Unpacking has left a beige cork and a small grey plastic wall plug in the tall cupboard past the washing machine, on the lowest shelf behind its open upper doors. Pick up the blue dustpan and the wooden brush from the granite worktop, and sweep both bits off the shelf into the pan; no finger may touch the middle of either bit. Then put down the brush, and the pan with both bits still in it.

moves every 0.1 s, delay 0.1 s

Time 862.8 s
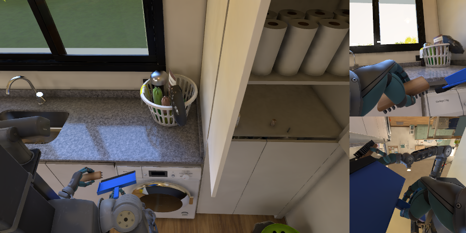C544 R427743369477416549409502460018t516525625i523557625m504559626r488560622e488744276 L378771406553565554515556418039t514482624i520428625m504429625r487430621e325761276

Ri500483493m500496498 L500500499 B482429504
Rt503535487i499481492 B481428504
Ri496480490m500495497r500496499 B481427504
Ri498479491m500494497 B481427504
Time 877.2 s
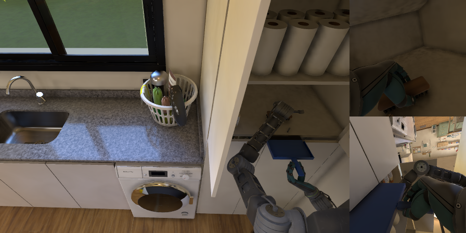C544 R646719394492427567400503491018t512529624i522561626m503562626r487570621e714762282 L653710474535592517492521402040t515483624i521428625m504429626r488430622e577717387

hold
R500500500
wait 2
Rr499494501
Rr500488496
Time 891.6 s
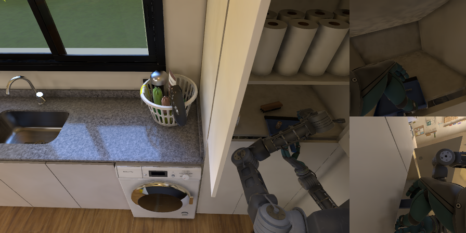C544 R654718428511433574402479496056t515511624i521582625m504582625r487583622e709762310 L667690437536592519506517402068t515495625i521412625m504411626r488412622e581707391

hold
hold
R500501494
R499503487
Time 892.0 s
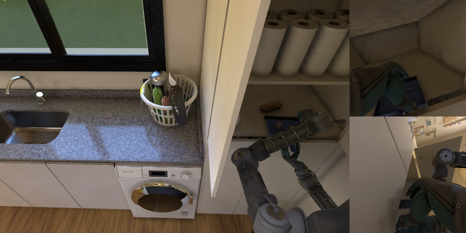C544 R654718428511433574402479496056t515511624i521582625m504582625r487583622e709762310 L667690436536592519506518402068t515495625i521412625m504411626r488412622e581707391

R499506475
R499509465 L500500500
R499512458e508503462
R499515457
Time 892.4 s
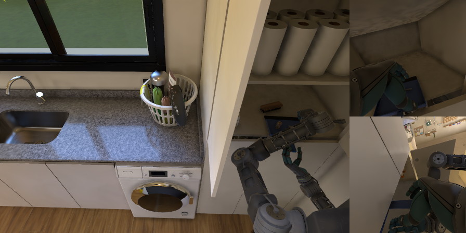C544 R654721417511433574402479496056t515511624i521582625m504582625r487583622e710763301 L667690436536592518506517402068t515495625i521412625m504411626r488412622e581707391

R501517459
R503517463
R503514472
R502510482
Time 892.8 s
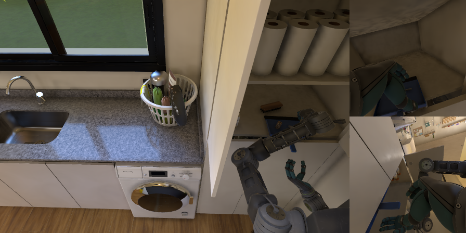C544 R654727401511433574402479496056t515511624i521582625m504582625r487583622e713763285 L667690436536592518506517402068t515495625i521412625m504411626r488412622e581707391

R501505493
hold
R500500500
hold
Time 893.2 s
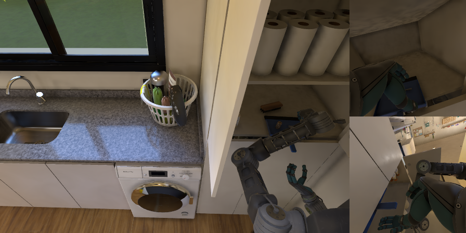C544 R655729398511433574402479496056t515511624i521582625m504582625r487583622e713762281 L667690436536592519506517402068t515495625i521412625m504411626r488412622e581707391

hold
hold
hold
hold
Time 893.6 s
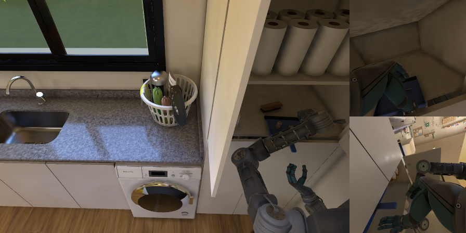C544 R655729397511433574402479496056t515511624i521582625m504582625r487583622e713762281 L667690436536592519506518402068t515495625i521412625m504411626r488412622e581707391

hold
hold
hold
hold
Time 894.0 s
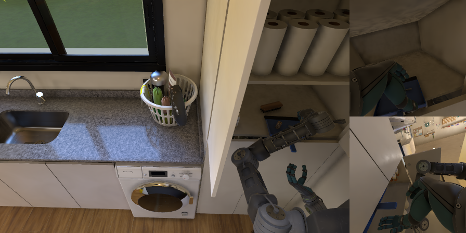C544 R655729397511433574402479496056t515511624i521582625m504582625r487583622e713762281 L667690436536592519506518402068t515495625i521412625m504411626r488412622e581707391

done
